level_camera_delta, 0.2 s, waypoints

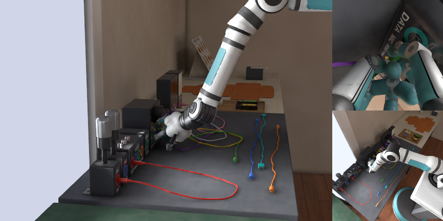R -12 481 1774, -51 51 69, -13 -84 52, 18, tips 0 14 124, 15 -7 145, 9 15 146, 16 -11 103, 22 8 79. Base. Camera 519, 0 21 98, 100 0 0

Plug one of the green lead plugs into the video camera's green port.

R496499500500498502508t500513478i496515495m505485495r497494491l498499513 B500500500
